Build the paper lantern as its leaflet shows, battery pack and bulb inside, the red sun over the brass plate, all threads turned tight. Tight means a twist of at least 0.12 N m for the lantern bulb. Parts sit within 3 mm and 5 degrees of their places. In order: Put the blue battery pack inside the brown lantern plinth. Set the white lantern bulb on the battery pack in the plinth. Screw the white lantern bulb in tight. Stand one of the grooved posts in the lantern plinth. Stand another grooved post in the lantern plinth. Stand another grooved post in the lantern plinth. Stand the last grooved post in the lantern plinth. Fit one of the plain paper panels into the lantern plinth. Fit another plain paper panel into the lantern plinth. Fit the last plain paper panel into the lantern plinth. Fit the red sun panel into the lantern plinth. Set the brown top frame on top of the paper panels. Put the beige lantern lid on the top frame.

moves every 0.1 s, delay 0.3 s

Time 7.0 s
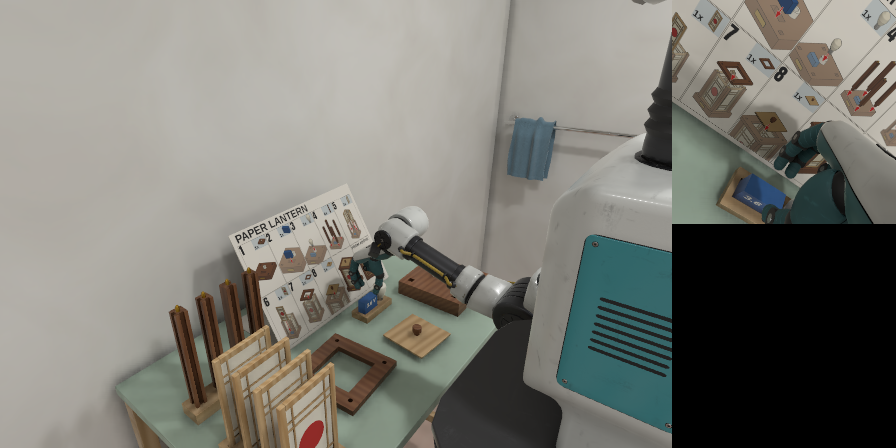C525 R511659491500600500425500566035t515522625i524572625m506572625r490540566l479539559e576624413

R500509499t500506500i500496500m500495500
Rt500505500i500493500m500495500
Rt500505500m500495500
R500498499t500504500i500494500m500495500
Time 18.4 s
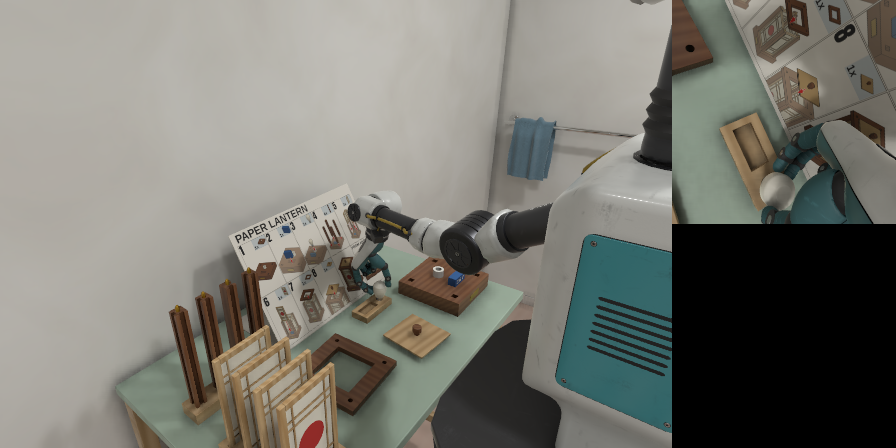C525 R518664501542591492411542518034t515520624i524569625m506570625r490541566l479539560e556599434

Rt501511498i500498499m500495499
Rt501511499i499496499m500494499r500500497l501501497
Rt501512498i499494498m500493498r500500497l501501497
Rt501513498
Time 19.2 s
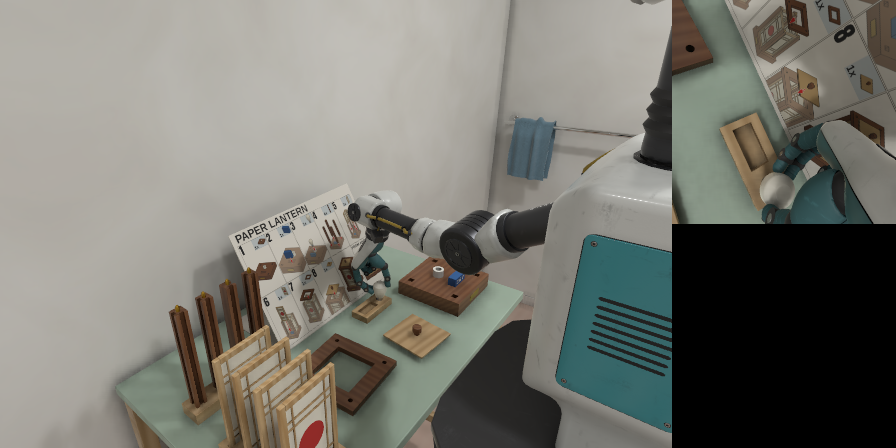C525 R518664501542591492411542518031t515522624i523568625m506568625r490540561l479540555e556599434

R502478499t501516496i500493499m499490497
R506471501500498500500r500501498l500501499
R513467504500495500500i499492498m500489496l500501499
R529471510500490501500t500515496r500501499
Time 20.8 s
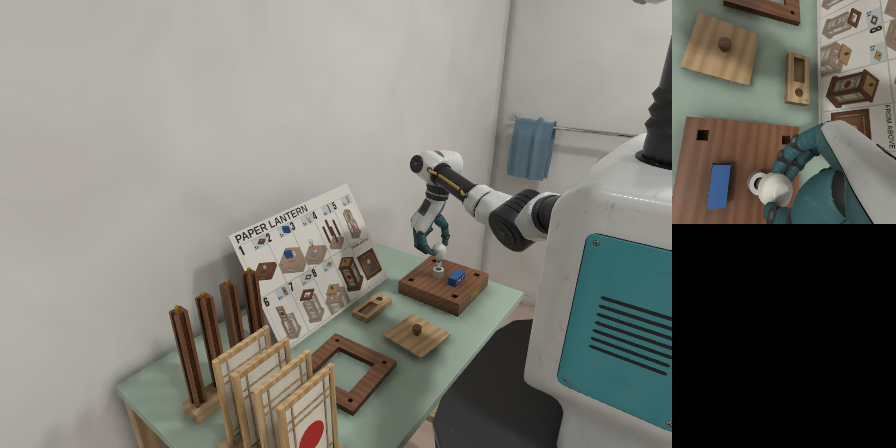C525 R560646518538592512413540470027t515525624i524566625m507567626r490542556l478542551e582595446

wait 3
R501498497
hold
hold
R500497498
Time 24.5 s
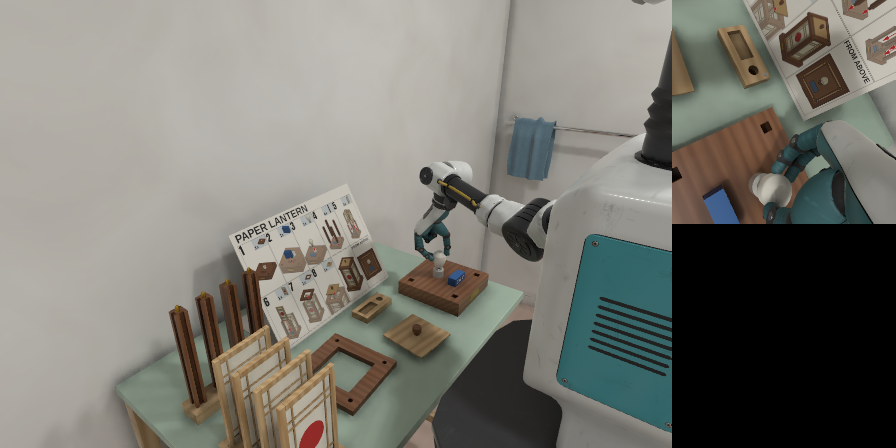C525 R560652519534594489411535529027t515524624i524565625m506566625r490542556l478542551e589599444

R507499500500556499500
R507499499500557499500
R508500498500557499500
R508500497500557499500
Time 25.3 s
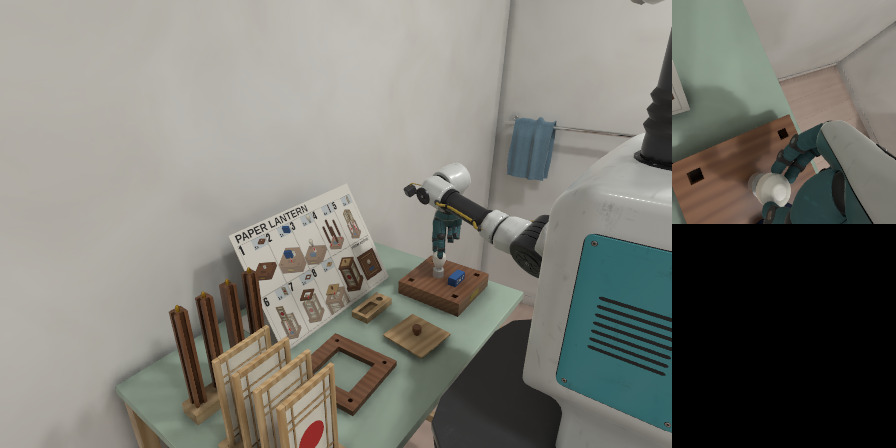C525 R562652520491593465523536590026t516524624i524565625m506565624r490542556l478542551e591606439

R503499492499556499500
R502499492499556500500
R501500491499556500500i498496499
R500500491499556500500
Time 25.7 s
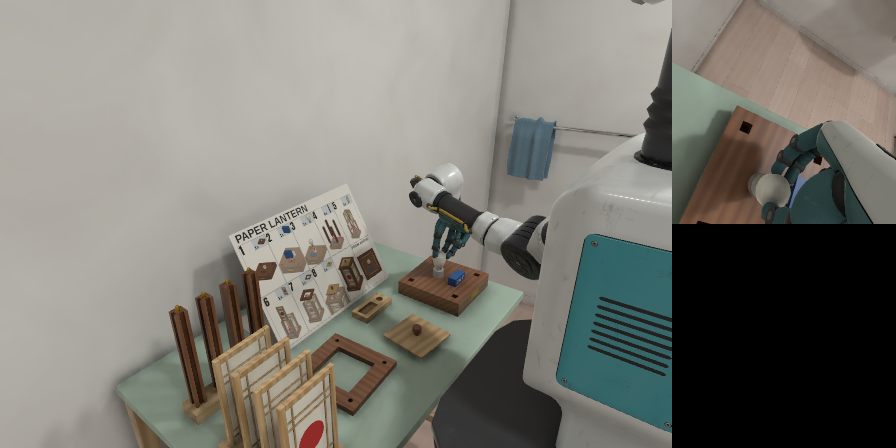C525 R563652519469593481579536550026t516524624i524564625m506565624r490542556l478542551e586605439

R499500492499550500500
R499500493499543500500
R499500494499533500500t502520495m500491497
R499500495499524500500t502515496i500497499m500493497
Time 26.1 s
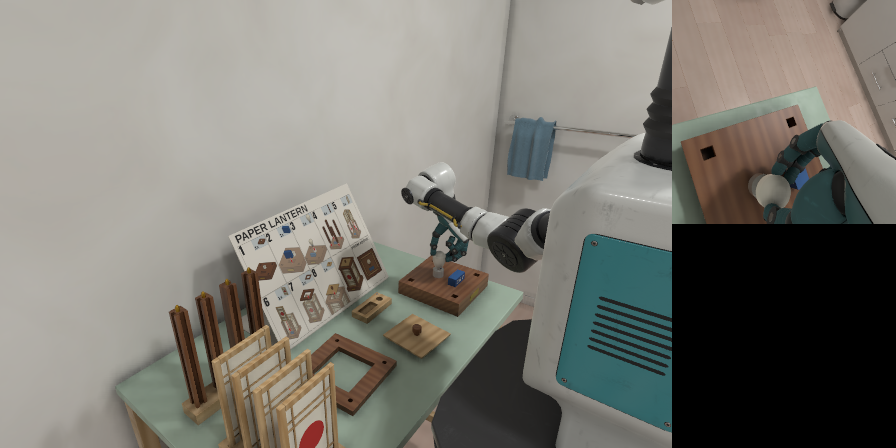C525 R563652518465593507592536483026t514524624i523564625m506565624r490542556l478542551e580602441

R499500495499514501500t501505499i500499500m500498499
Rt500499500i500501500m500501500
Rt500497500i500504500m500504500
Rt500496500i500506500m500506501
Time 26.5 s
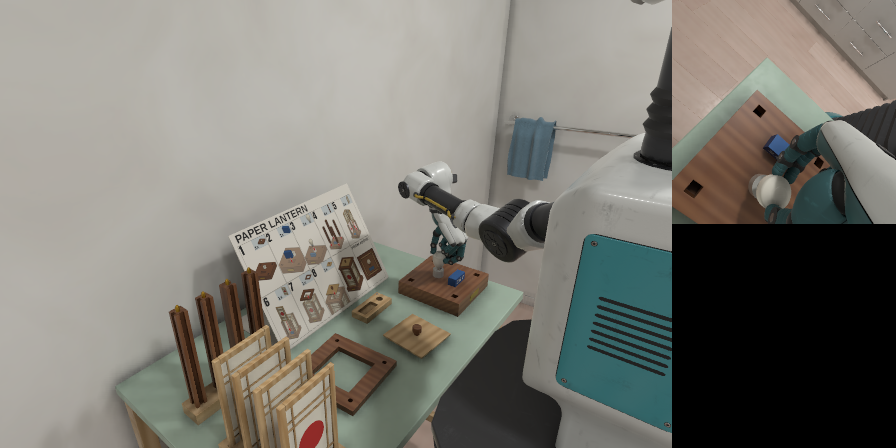C525 R563652518472593522574536442026t513523624i523564624m506565624r490542556l478542551e577598443

Rt501495500i500510501m500509501r500500503l500500503
Rt502496500m500507501r500499504l500499503
Rt502498500i501506501m500505501r500500505l501498506
R500497499t501501500r500499504l500499503
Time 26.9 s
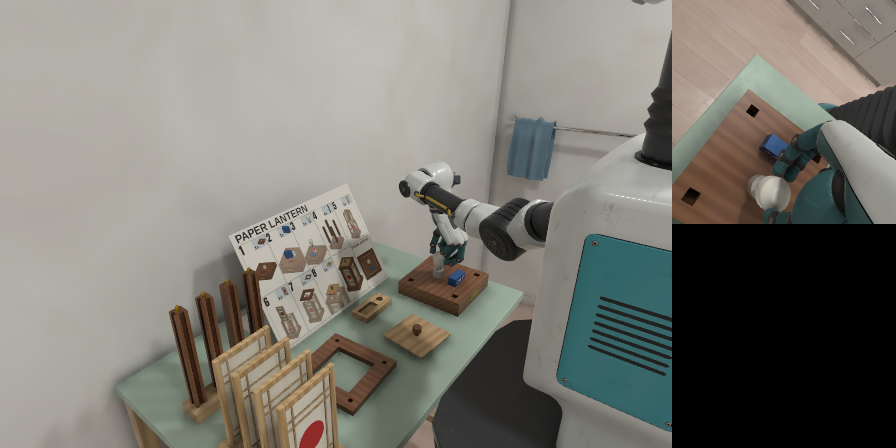C525 R563653517472593523570536438034t513519624i523567624m506568624r490542556l478542551e577598443

Rt501502500m500501500r500500503l500500503
Rm500501500l500500502
Rr500500502
R500498498500499500500
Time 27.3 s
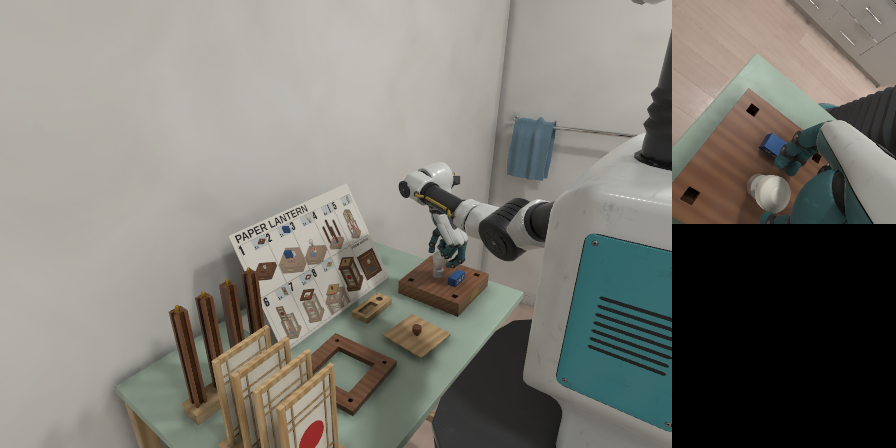C525 R563653517472593522570536438044t515516624i524575626m506575625r490542561l478540556e577598443

R501498499501492500500r500500502l500500501
R501498499501483500500r500499501
R502498500500471500500r500499501
R502498502500461500500r500499501
R502498503500451500500l501499501
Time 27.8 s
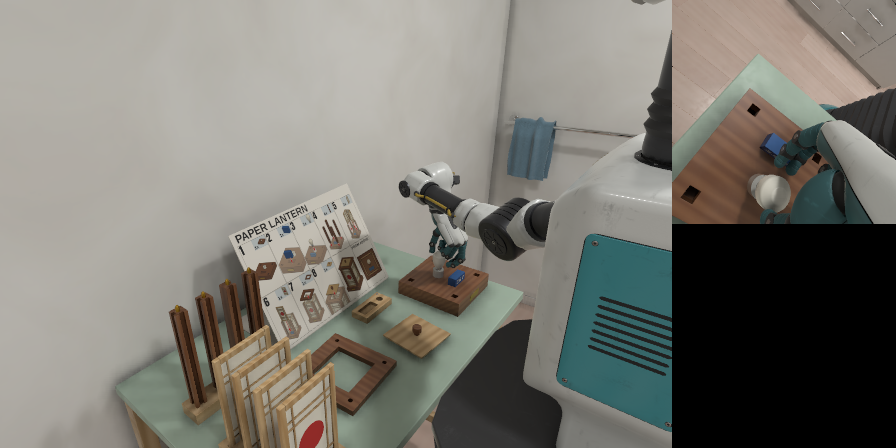C525 R563653517471593522572536441043t515517624i524576626m506576625r490541564l478540558e577598443

R501498504501444500500
R501498504500439500500
R500498505500438500500
R498498504500439500500
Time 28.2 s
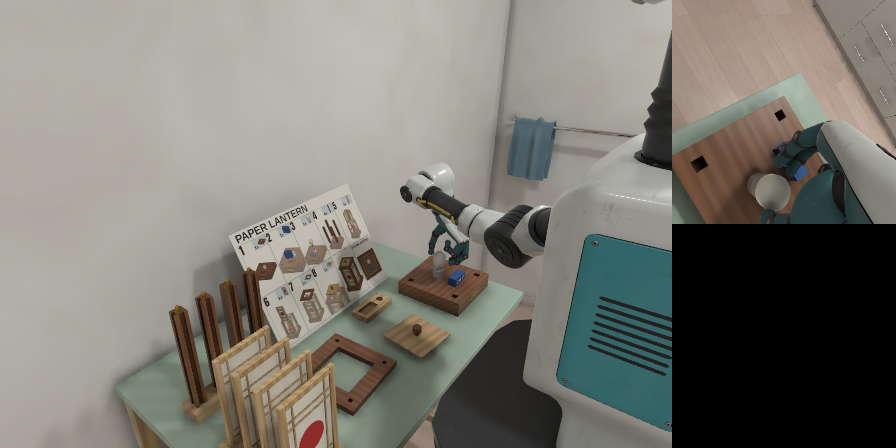C525 R563653518464593506591536481043t515517624i524576626m506576625r490540566l478540559e580601441

R496498503501438500500
R495498502501438500500
R495498502501437500500
R494498500500437500500
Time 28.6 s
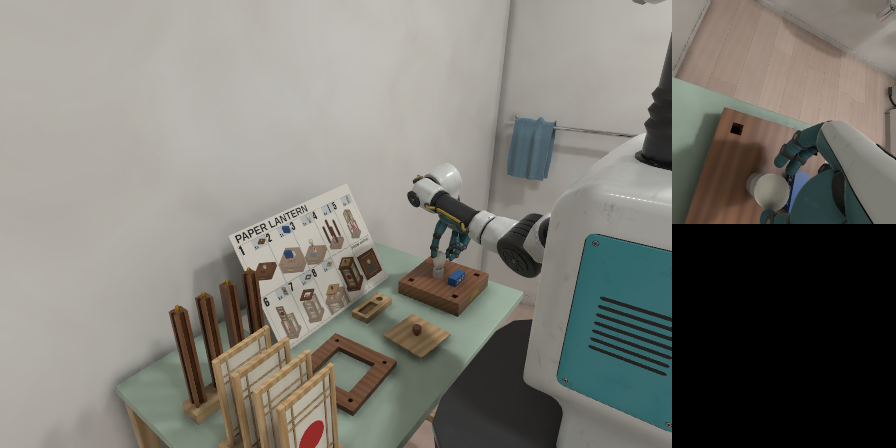C525 R564653519471593478576537553043t515517624i524576626m506576625r490540566l479539560e586605439

R494498499500439500500
R494498498500439501500
R494498497500440501500
R495497496501441501500
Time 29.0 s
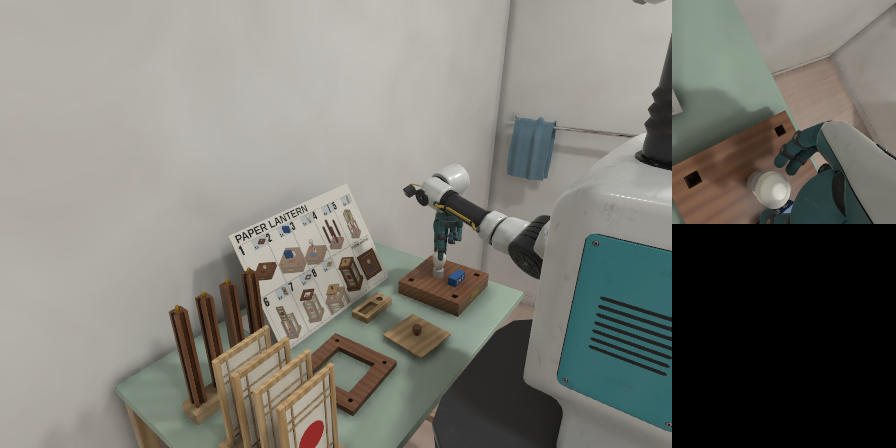C525 R563653520497593464512536592043t515517624i524576626m506576625r490540566l479539560e591606439

R496497494501441500500
R497497494501441500500
R498498493500442500500
R498498493500445500500
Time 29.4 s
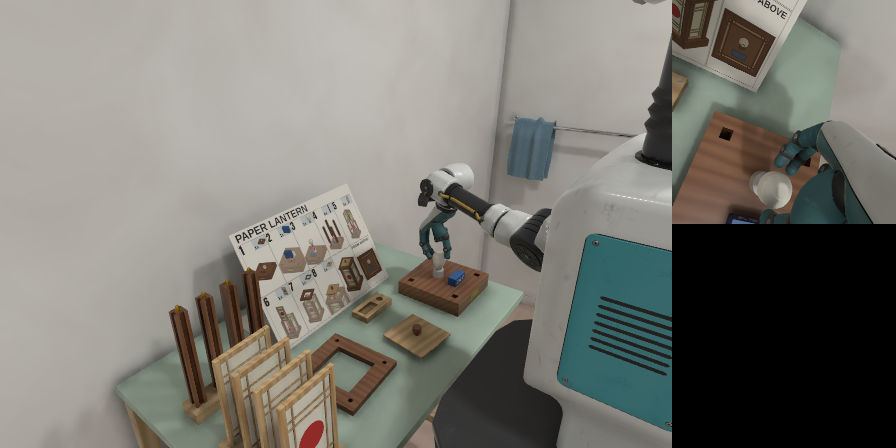C525 R561653520524593472441536572043t515517624i524576626m506576625r490540566l479539560e592603441

R499498493500451500500t500502500i500497500m500498500
R500498494500461500500t500505500i500494500m500495500
R501498495500470500500i500494500
R501498496500481500500t500504500i500494500m500495500
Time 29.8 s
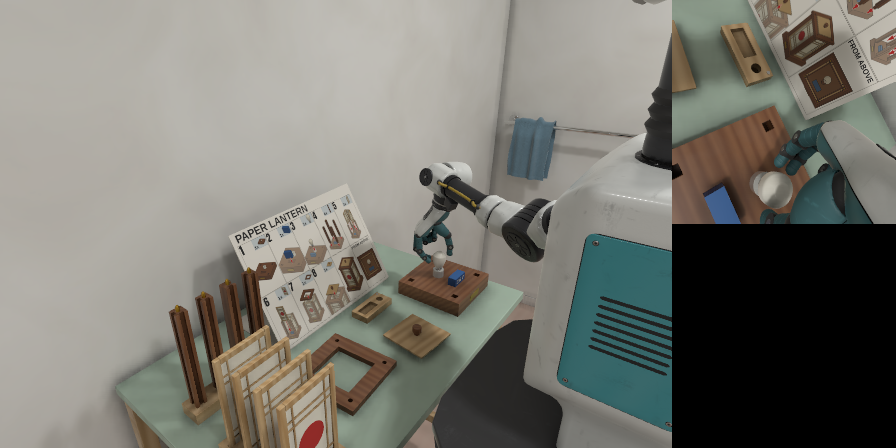C525 R561653519536593497407536511043t515517624i524576626m506576625r490540566l479539560e588598444

Rt500504500i500494500m500495500
Rt500499500i500494500m500495500
Ri500498500m500495500
Rt500503499i499497499m500499499
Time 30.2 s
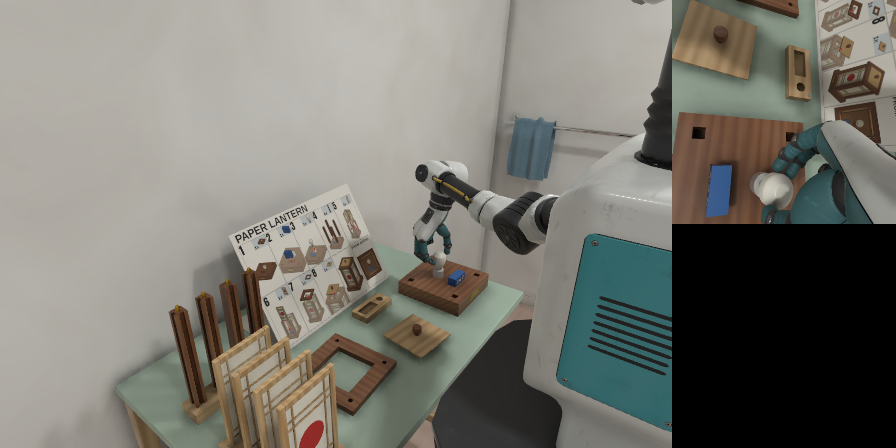C525 R561653518534593512411536471034t515521624i524569626m506571625r490540566l479539560e584596446

Rt500512498i499494498m500497498r500500499l500500499
Rt501520496i499491497m500494497r500500497l500500497
R500498499500502500500t501522495i499489497m500492497l501500497
R500498499500509500500r500500497
R500498500500518500500i498489497m499490497r500500497l501501497
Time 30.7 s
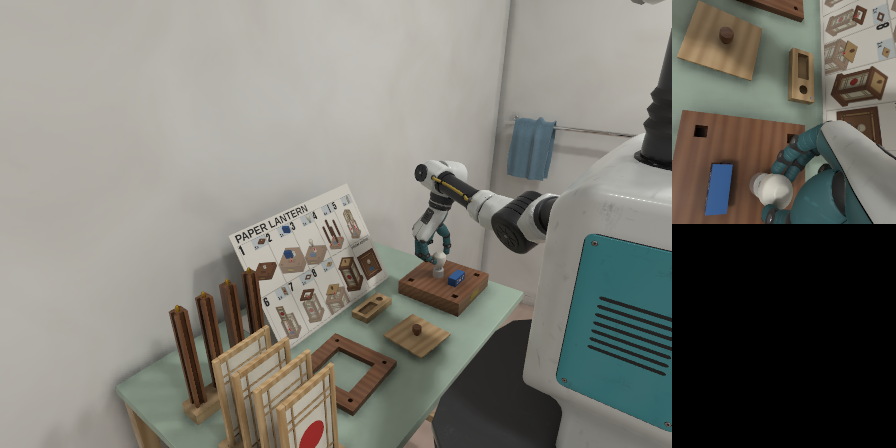C525 R561653518534593513412536470029t515523624i524566626m506567625r490540565l479539559e584595446

R500498501500529500500t502520495
R500498502500539500500r500500497
R501499504501549500500r500500497l500500498
R502499504501554500500
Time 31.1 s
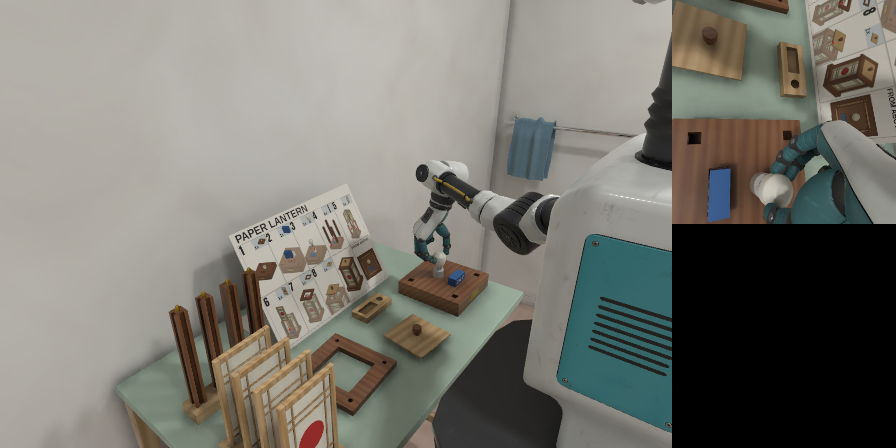C525 R561653518535593507408536483027t514524624i524565625m506567625r491540561l479539555e585596446

R504499504501558500500t503520494r499501497l500500498
R505499503500559500500
R505499502500559500500
R506499501500559500500m500490496r500501499l500501499
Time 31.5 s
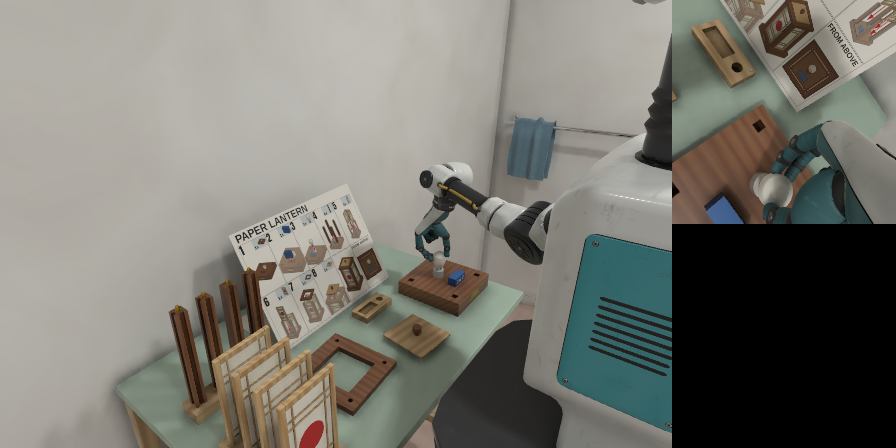C525 R560653519532593484417536543027t515524624i524565625m506567625r491540558l479540553e589600443

R506499500500559499500
R507499499500559499500
R507499498500559499500r500502499l500501499
R506499496500559500500
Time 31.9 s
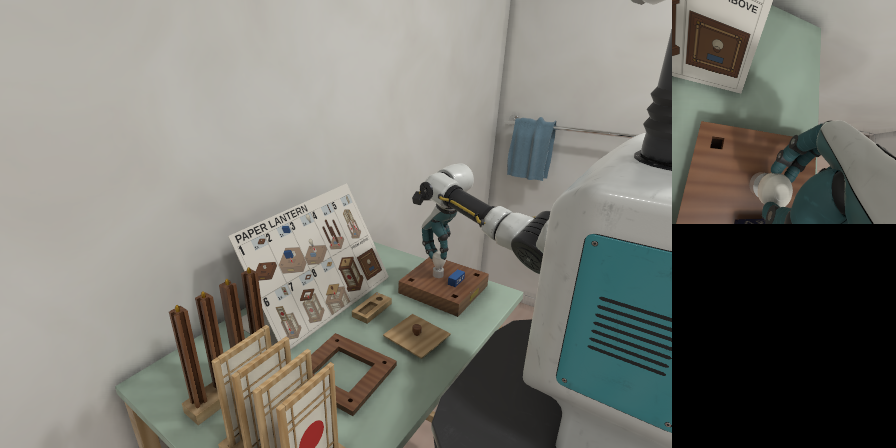C525 R561653520511593466471536589027t516524624i524565626m506567625r490541557l479541552e593604440

R506499495499559500500
R505499494499560500500
R505499494499559500500
R504499493500559500500t500520495
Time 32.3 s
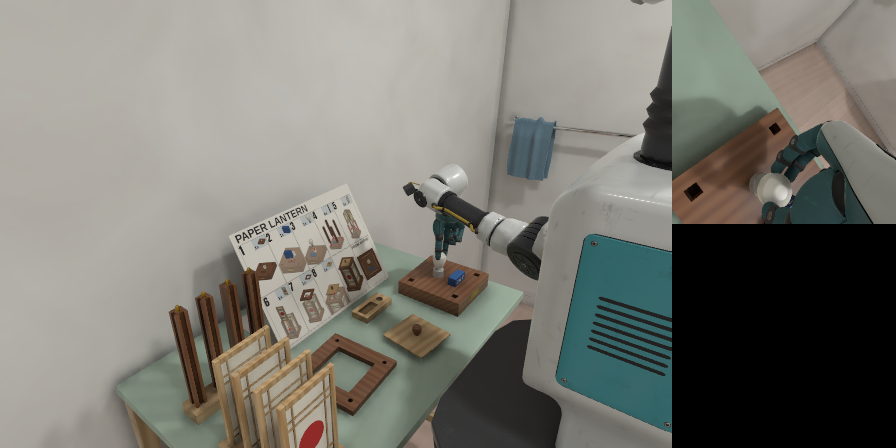C525 R562653520484593468543536583027t516524624i524565626m506567625r490543556l478542551e590606439

R503499492500558499500
R501499492499559499500
R500499492499558500500
R499499492499557501500
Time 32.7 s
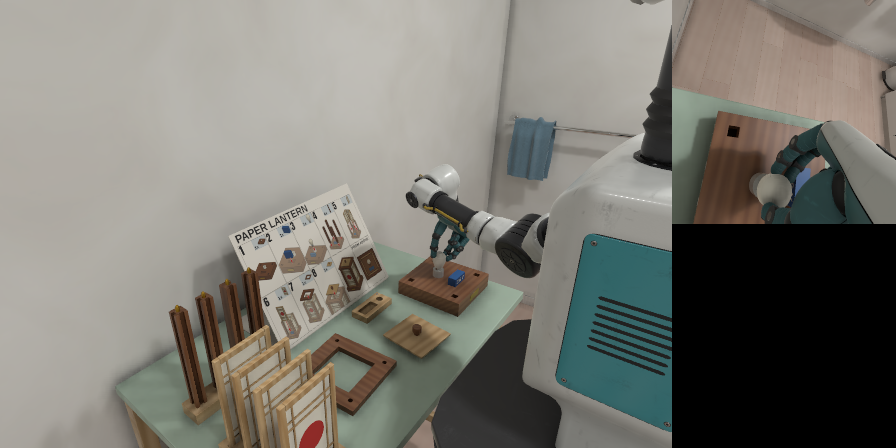C525 R563653519465593489589536528027t516523624i524564625m506566625r490543556l478542551e585605439

R498498493500551500500
R498498494500543500500
R498498495500533500500
R498498496500523500500t501514497i499494499m500495498
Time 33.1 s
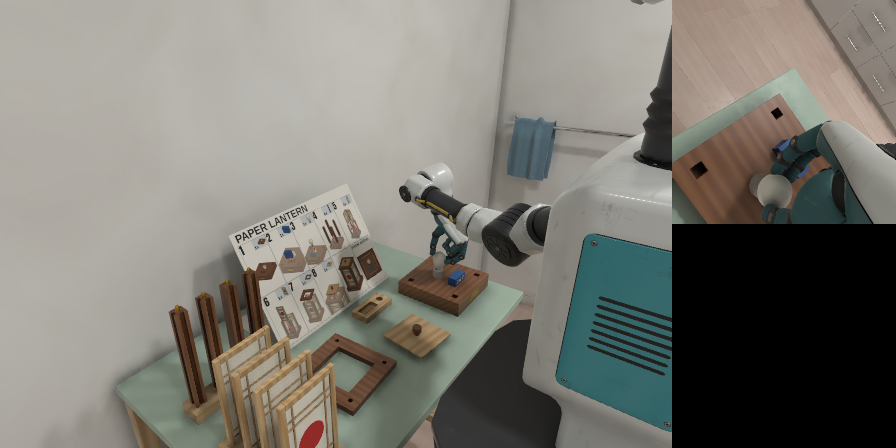C525 R563653518467593515583536458027t515523624i524564625m506566625r490543556l478542551e578600442

R499498497500512500500t500503500i500499500m500499500
Rt500498500i500502500m500502500
Rt500496500i500504500m500504500
Rt501494500i500509500m500508500r500499501l500500501
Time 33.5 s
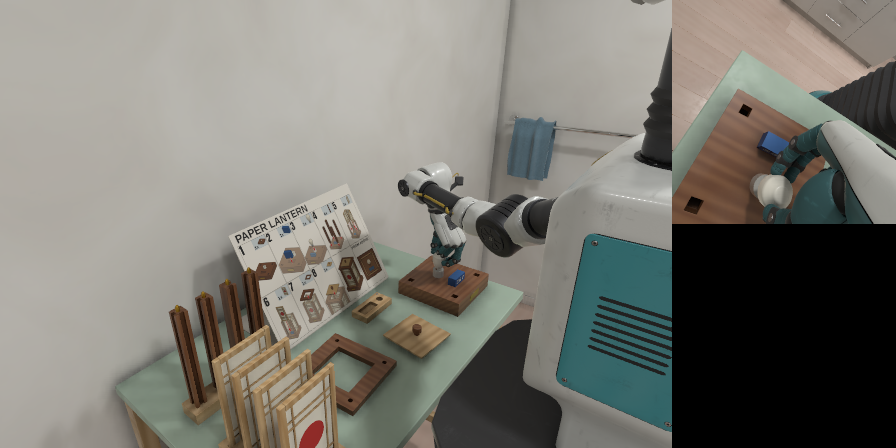C525 R563653518477593527560536428027t514523624i524564626m506566625r490543556l478542551e576596444

Rt501493500i500511500m500508500r500498504l500499503
R500498498t501497500i499508500l501497504
Rt500501500r500498506l500499504
Rt500503500r500500504l500499502
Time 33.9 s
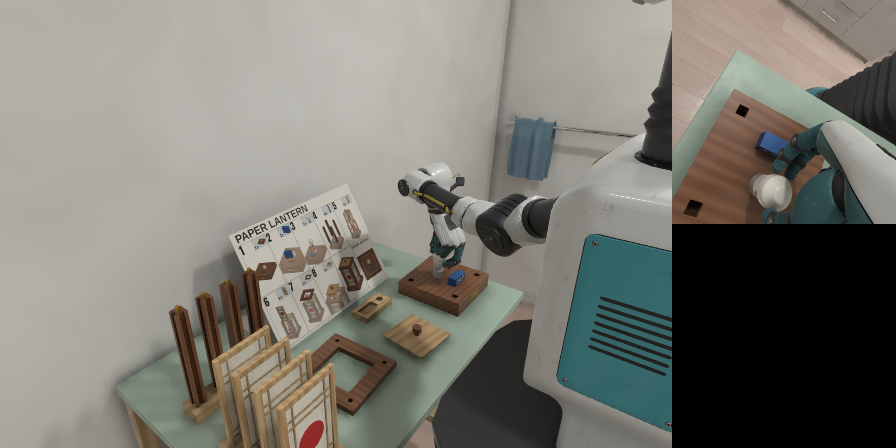C525 R563653518477593527559536427039t515517625i524570626m506572625r490543556l478542551e575596444

Rr500500503l500500502
R501497498500498500500r500500502
R501497499500490500500r500499503l501500502
R502498500500480500500r500500502
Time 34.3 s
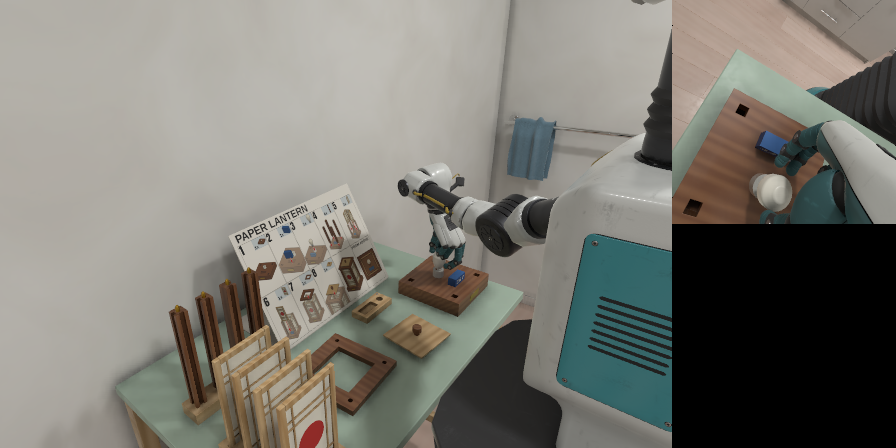C525 R563653517477593527559536427044t515517625i523576626m506575625r490541562l478540555e575596444

R502498501500468500500r500500502l500500502
R502498501500458500500l500500502
R502498503500447500500
R502498504500440500500
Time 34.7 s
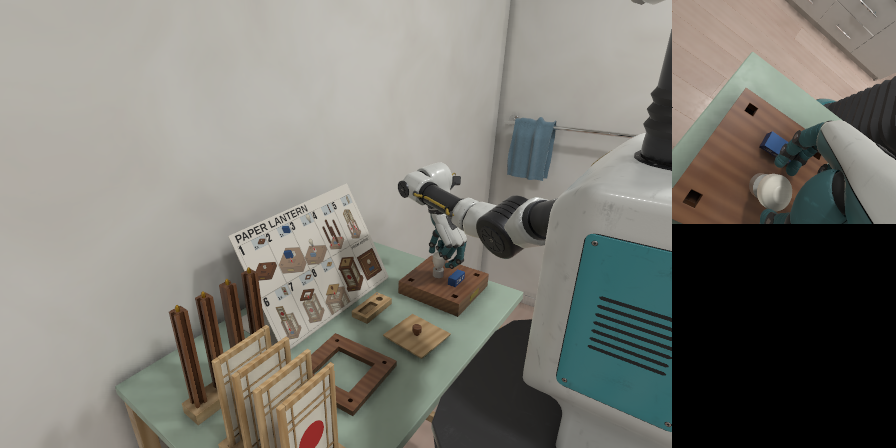C525 R563653518473593523570536439043t515518625i523576626m506575625r490540565l479539557e576597444

R501498504500436500500
R499498504500435500500
R498498504500436500500
R497498504501435500500
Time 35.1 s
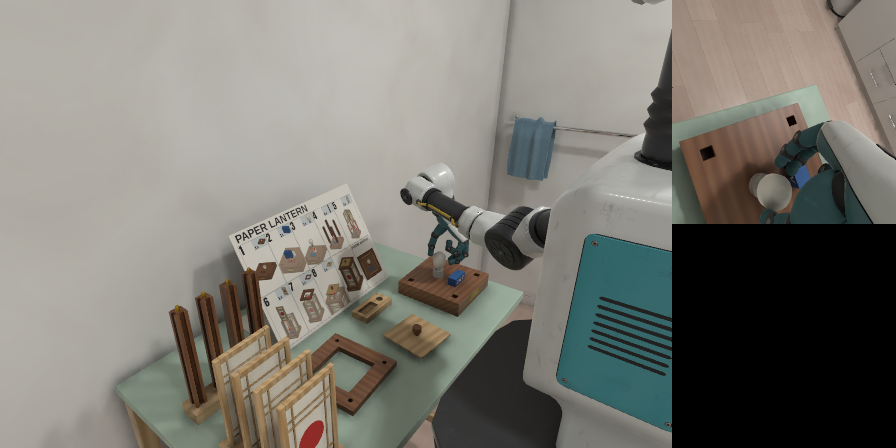C525 R563653519464593499593536500043t515518625i523576626m506575625r490540566l478539559e580601441

R495498502501435501500
R494498501500435501500
R494497500500437500500
R494498499500438500500
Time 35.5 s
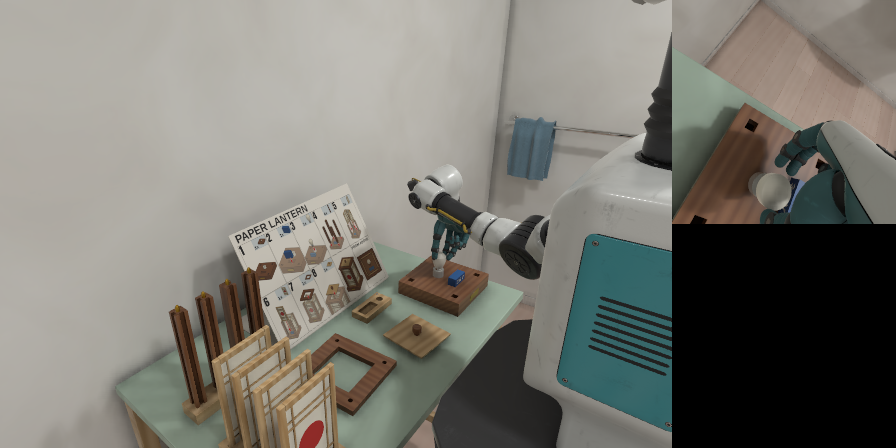C525 R563653520478593472561536571043t515518625i523576626m506575625r490540566l478539559e586605439

R495498498501439500500
R495498497501439501500
R496498495500440501500
R496497495500441500500
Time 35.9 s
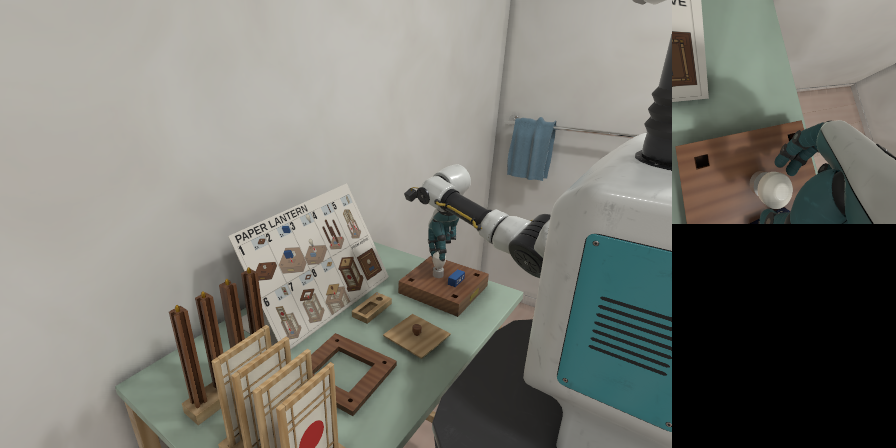C525 R562653520506593464487537592043t515518625i523576626m506575625r490540566l478539559e591605439

R497498494500441500500
R497498493500441500500
R499498493500444500500
R499497494500449501500t500502500i500498500m501499500
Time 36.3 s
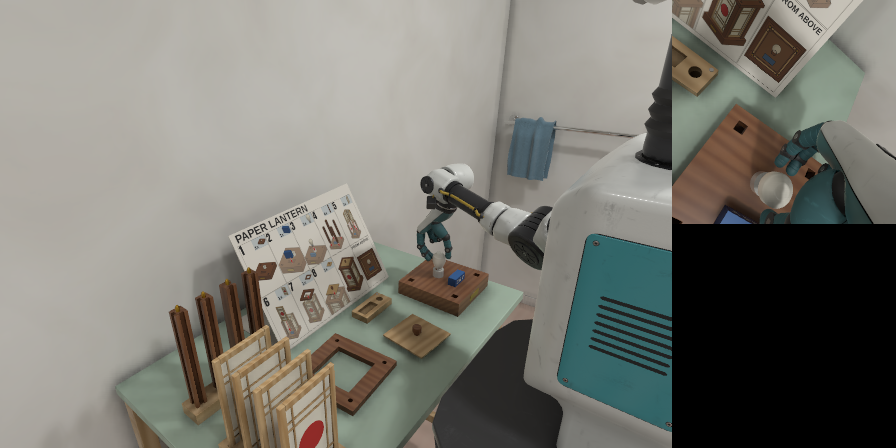C525 R561653520530593479425536555043t515518625i523576626m506575625r490540566l478539559e591602442

R501498495500458501500t500505500i500494500m501495500
R501498495500468501500t500505500
R501498496501480500500t500505500i500494500m500495500
Rt499500500i500494500m500495500
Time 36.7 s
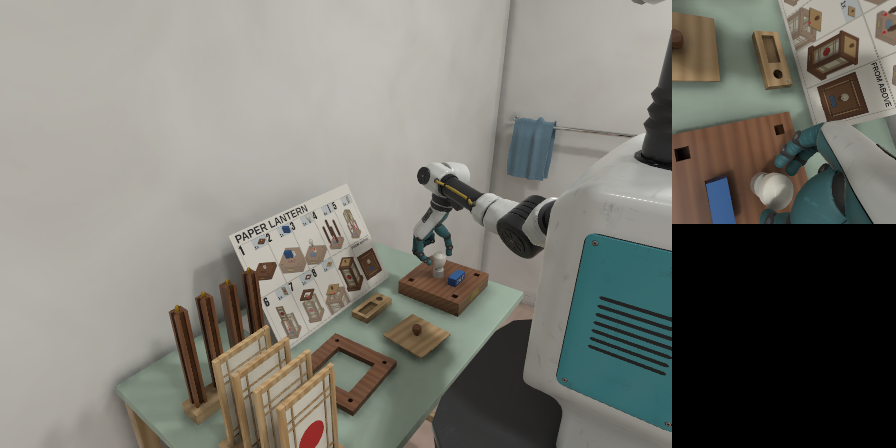C525 R560653519536593504407536491042t515518625i523575626m506575625r490540566l478539559e586597445

Rt500499500i500494500m500495500
Ri500496500m500495500
Rt500502500m499500500
Rt500512497i500494498m499497498r500500499
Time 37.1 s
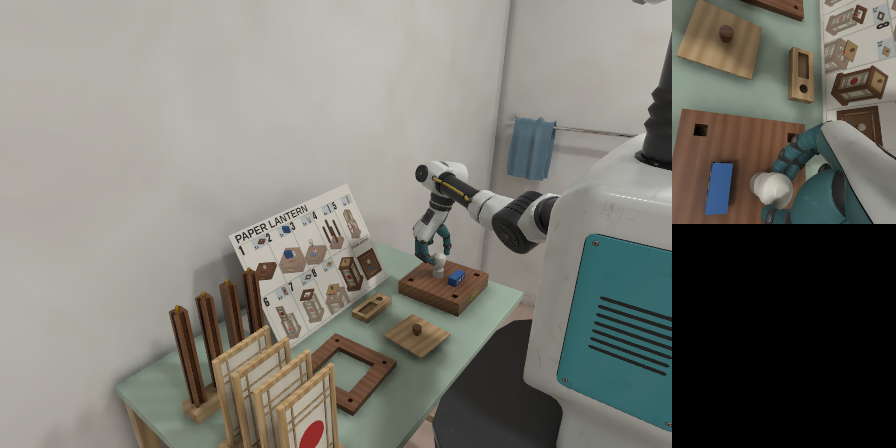C525 R561653518533593513412536470032t515521625i523568626m507568625r490540566l478539559e584595446

Rt501525493i499489496m499492496r500500497l501500498
R501498498500502500500t503535488i498483494m500485494
R500498498500508500500t503535487i497482493m500484493r500500497l501500497
R500498499500517500500i497482494m500483493r500500497
R500498501500528500500m499482493l500500498
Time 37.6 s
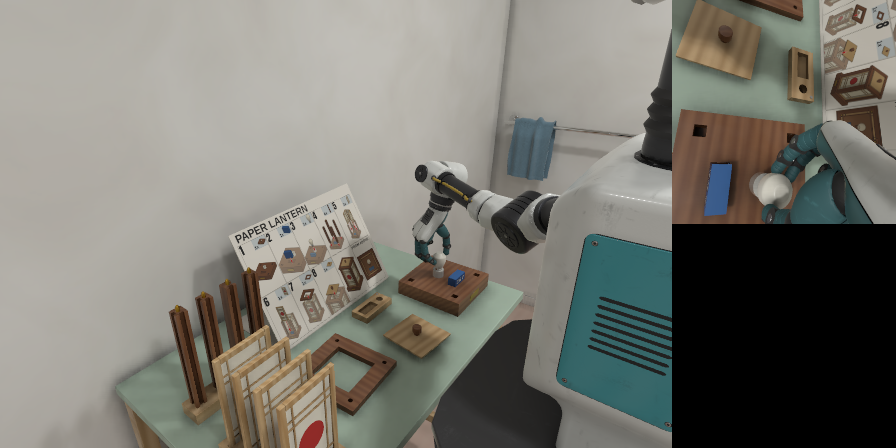C525 R560653518533593513412536470028t515523624i524566626m506567625r490540565l479539559e584595446

R500499502500537500500t506534487m499482492r500500497l500500498
R501499503500547499500m499481492l500500498
R503499504500554499500r500500497l500501498
R504499504500558500500
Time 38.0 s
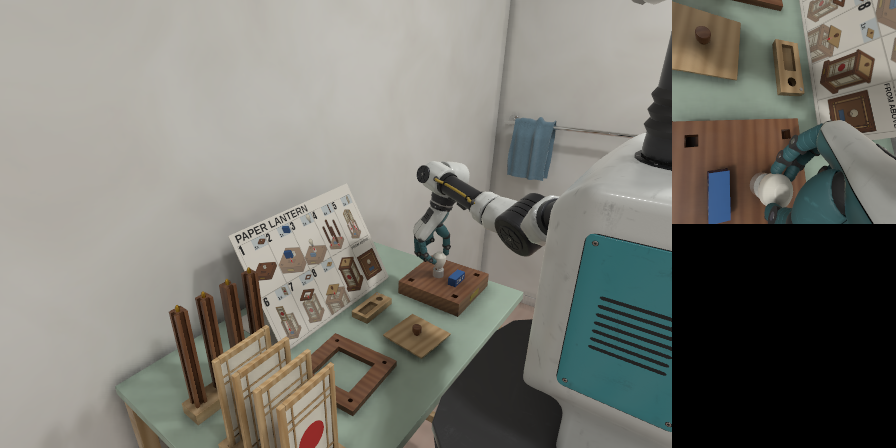C525 R560653518535593505407535488026t513524624i524564625m506567625r491540561l479539556e586597445

R505499503500560500500r499501498l500501498
R506499502500559499500
R506499501500559499500
R507499499500559499500r500501499l500501499
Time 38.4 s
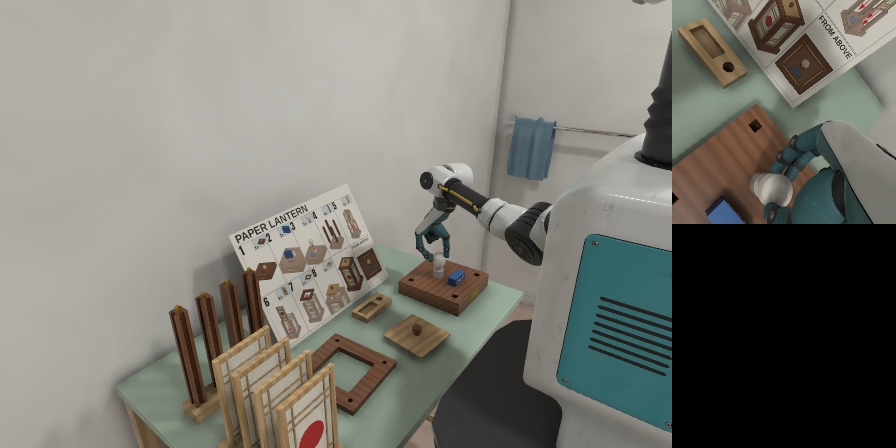C525 R561653519531593481421536549026t515524624i524564625m506567625r491540558l479540553e591601443

R507499498500559499500
R507499497500559499500
R507499496499559499500r500501499
R507499495499559500500
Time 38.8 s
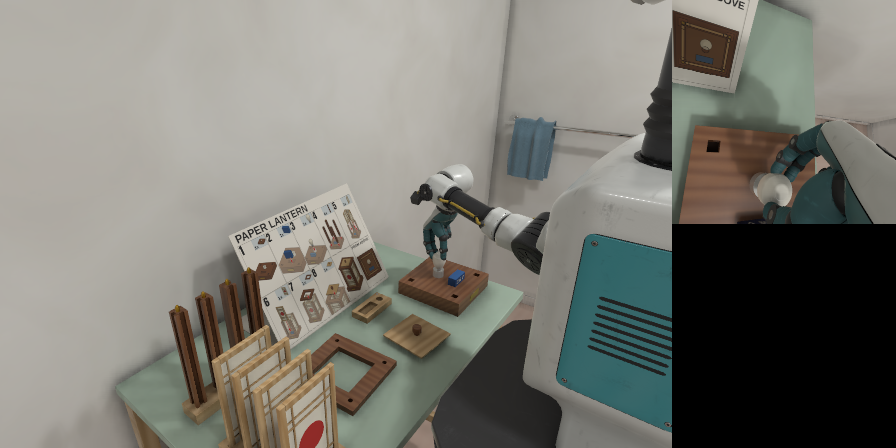C525 R562653520508593465479536591026t515524624i524565625m506567625r490541557l478541552e593605440

R506499494499559500500
R505499493499559500500
R504499492499559499500
R503499492499559499500
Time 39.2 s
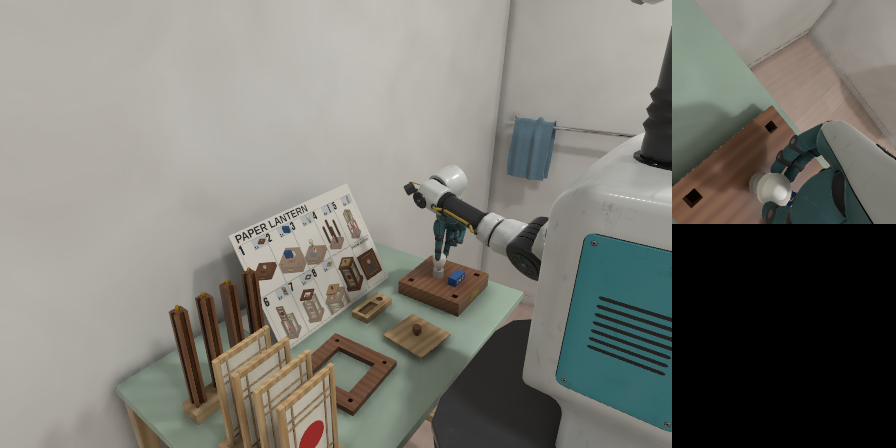C525 R563653520481593469549536579026t516524624i524565625m506566626r490542556l478542551e589606439

R501499491499559500500
R501499491499559500500
R500499492499557500500
R499499492499552500500
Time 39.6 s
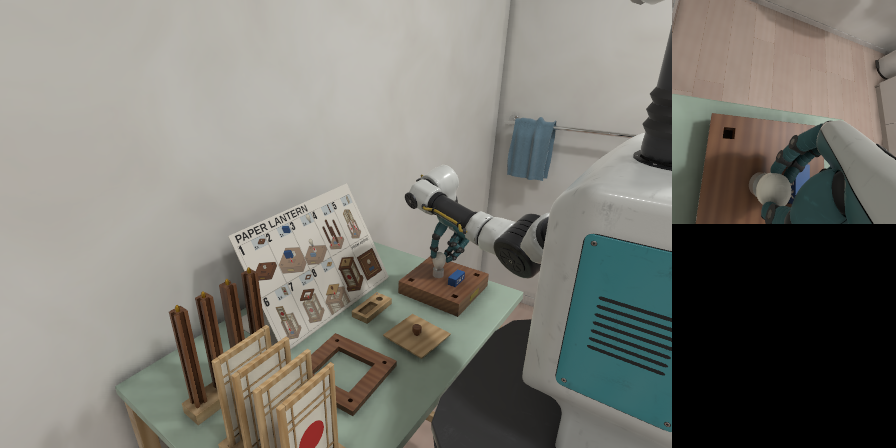C525 R563653519465593491591536521026t517524624i524564625m506566626r490542556l478542551e583604440

R498499493499544500500
R498499494499534500500
R499499495499525500500t502526492i498489496m500488494r500501500
R500499496500513501500t501508499i499497499m500496499r500501500
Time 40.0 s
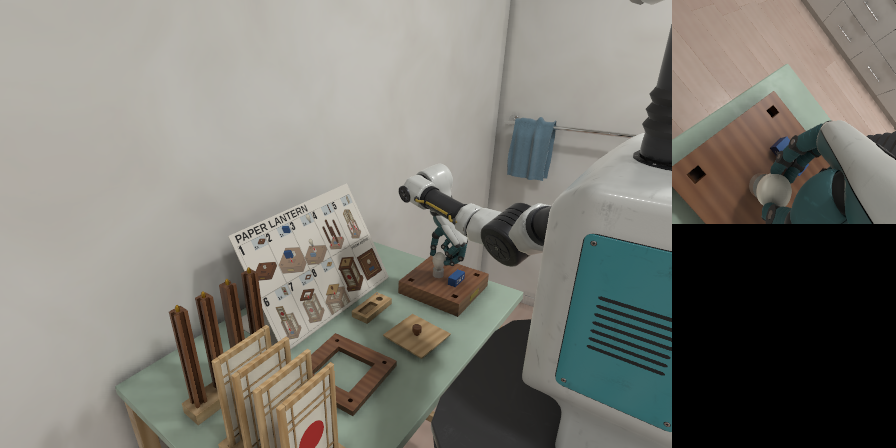C525 R563654518469593518581536453026t516523624i524564625m506565625r490542556l478542551e578599442

Rt500499500i500501500m500501500r500499500
Rt501497500i500504500m500504500r500499500
Rt501496499i500507500m500507500
R499498498t501494499i500512500m500510500r500499502l500500503
